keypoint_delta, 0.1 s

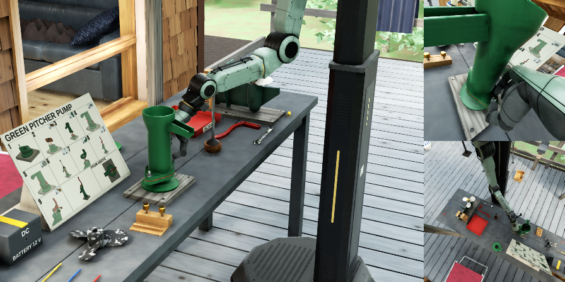R -130 903 2016, 5 97 -23, -98 0 -19, 10, tips 22 35 128, 24 77 130, 8 52 89, -13 48 79. Base. Camera 1761, 0 38 92, 100 -1 0

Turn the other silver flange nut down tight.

R498499499508500506501500498t500500500i500500500m500500500r500501500 B500500500
